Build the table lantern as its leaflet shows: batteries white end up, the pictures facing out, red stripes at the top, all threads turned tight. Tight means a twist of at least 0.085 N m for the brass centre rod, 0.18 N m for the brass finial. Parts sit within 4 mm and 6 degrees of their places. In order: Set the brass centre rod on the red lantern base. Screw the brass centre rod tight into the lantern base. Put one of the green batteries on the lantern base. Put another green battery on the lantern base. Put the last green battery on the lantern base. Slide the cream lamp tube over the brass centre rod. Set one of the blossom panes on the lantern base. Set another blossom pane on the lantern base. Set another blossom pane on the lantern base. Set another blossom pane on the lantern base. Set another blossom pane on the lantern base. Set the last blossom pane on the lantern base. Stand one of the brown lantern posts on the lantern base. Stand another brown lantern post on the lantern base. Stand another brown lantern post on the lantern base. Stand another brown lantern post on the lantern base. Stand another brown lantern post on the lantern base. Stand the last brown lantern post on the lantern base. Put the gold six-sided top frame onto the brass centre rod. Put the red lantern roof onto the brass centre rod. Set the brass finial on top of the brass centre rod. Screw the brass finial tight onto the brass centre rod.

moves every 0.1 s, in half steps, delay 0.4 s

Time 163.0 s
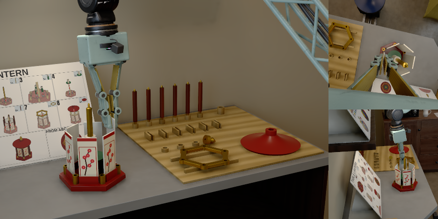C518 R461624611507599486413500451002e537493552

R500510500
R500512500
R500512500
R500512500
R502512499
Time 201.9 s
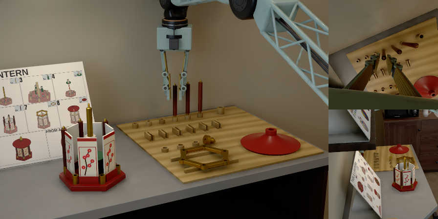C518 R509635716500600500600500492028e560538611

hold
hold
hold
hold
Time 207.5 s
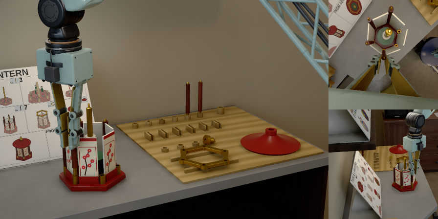C518 R437628585500600501586500449014e528490533

R500514500
R500512500
R500512500
R500510500
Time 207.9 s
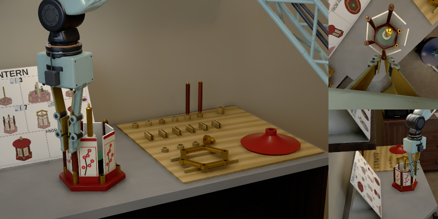C518 R437630585500600501586500449014e528490533

R500508500
hold
R500500500
hold
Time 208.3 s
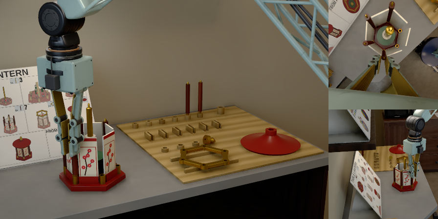C518 R437633585500600501586500449014e527491534

hold
hold
hold
hold
R500500500500500500522
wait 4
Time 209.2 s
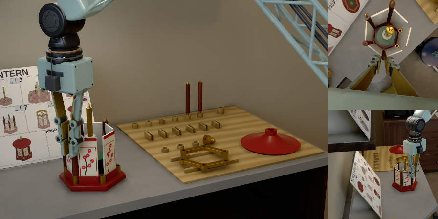C518 R437633585500600501586500449014e527491534

hold
R497498493
R486496476
R495486458
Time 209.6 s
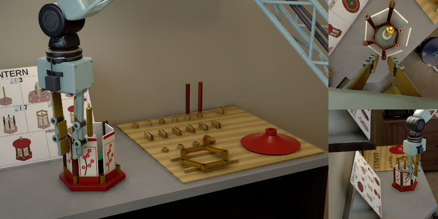C518 R437633585500600501586500449036e527491534

R527474445
R567460441
R594454442
R611454458497496499500
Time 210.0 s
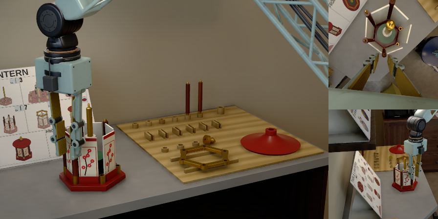C518 R435632580500600501586500449036e527490531

R619458490497494499500
R613470533496492497500
R595482574496492495500
R575496606497490495500
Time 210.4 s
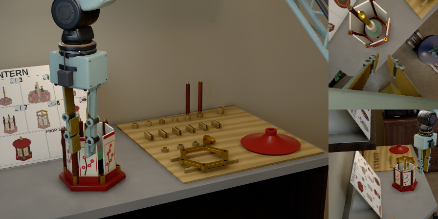C518 R453623569499600502587502450036e542476522

R560506622497490495500
R551510626500488496500
R545510632500488496500
R544510630503490496500
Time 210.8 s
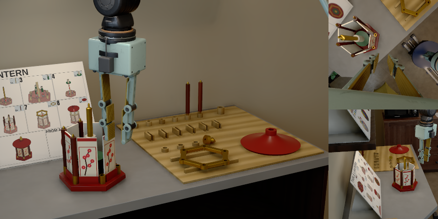C518 R473619582498600501590502456036e556469526

R545512632504490498500
R546512629504490498500
R545512632504490498500
R544514630504490498500
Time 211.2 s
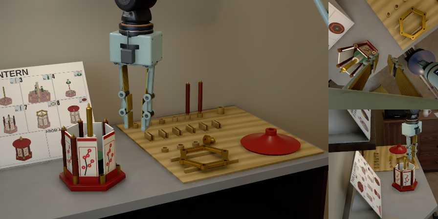C518 R482621608499600498593500463036e557475541

R546512629506488499500
R548512630506488499500
R547514628504490500500
R547516628504490500500
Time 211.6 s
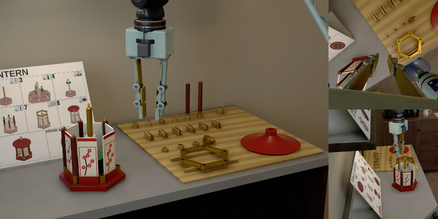C518 R490623631500600498595500470036e558480552

R549516627504490500500
R551516626504490500500
R554518627504488500500
R554518627506488499500
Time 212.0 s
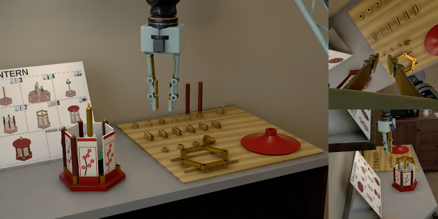C518 R500625657500600498597500477036e560489568

R553520625506490499500
R548520619504492500500
R538522613504494500500
R526520592504496500500
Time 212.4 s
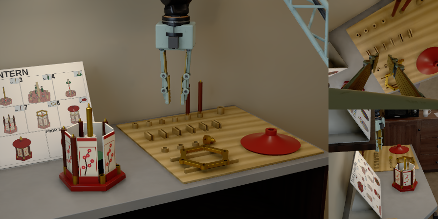C518 R511628686500600498599500486036e565506589

R514516562
R506510537
R501504517
hold
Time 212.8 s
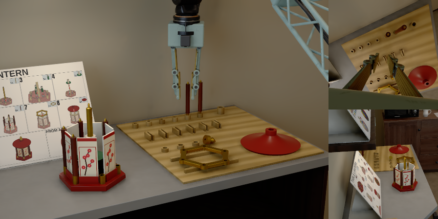C518 R519632708500600498600500491036e567523604

hold
hold
hold
R502502508502498499492
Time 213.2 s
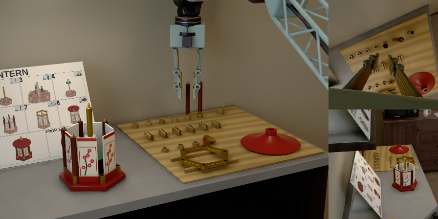C518 R520633712500600499600500491036e567527607

R502506519
R505512533500500500500
R505514542
R505512538
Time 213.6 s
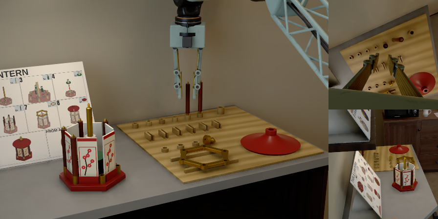C518 R520633713500600500600500492036e567526607

R501508526
R500504513
hold
hold
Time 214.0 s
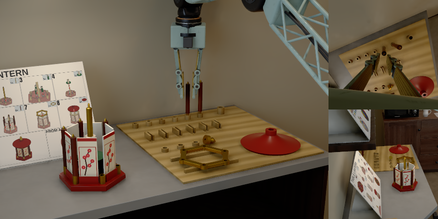C518 R521635720500600500600500492028e567536613

hold
R500500500500500500472
hold
hold
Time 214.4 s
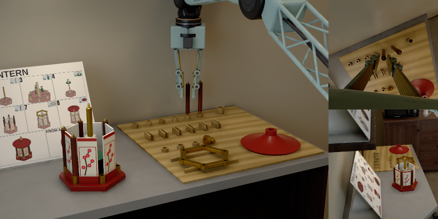C518 R521636722500600500600500492028e567539614

hold
hold
hold
hold
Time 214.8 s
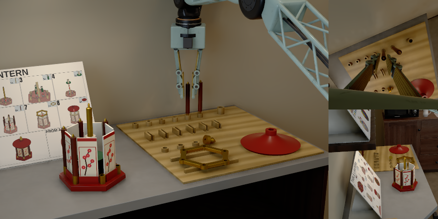C518 R521636722500600500600500492020e567539614

hold
R500482500
R497466495500498500500
R487462464500486500500
R474472431500472500500
R461480399502462499500
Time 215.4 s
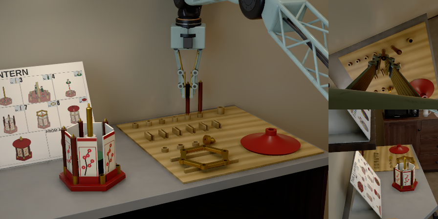C518 R521636722500600500600500492014e567538614

R456484384499454498500
R452488376497452499500
R452490376497452499500
R453490374496452500500
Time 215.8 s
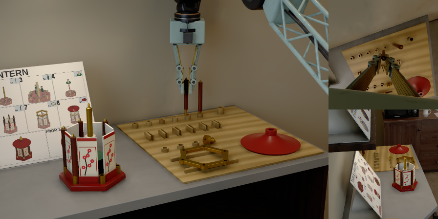C518 R517629713499600501600501505014e566523604

R453490374495450498500
R452490376495450498500
R451490377495452498500
R453490378496452500500
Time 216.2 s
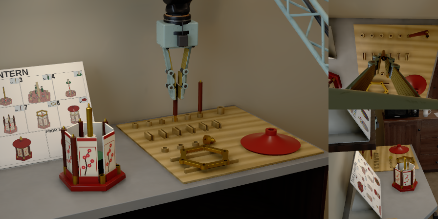C518 R509628690500600502594500535014e563507590

R453490378496452500500
R453490378496452500500
R451492377495452498500
R451492379496450500500
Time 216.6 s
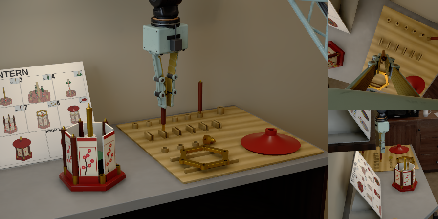C518 R498626661500600502573498569014e559491569

R451492377496450500500
R451490379496452500500
R450492380496454500500
R443502403496462500500
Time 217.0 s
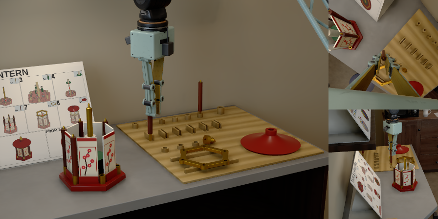C518 R490624639500600502548498588014e557484558

R438512430496472500500
R444518462496484500500
R462516485
R480508500497498504500
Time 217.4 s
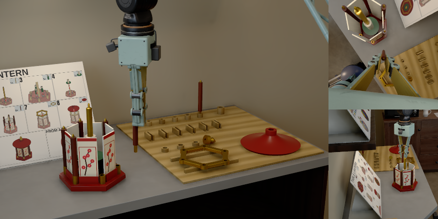C518 R479623610500600502511498599014e553477540

hold
hold
hold
hold
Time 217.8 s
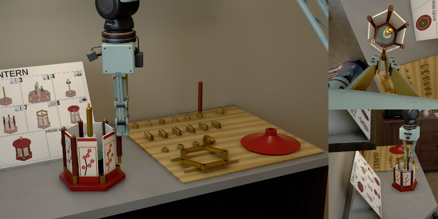C518 R469626603501600501501499600014e547480540

hold
hold
hold
R500502500
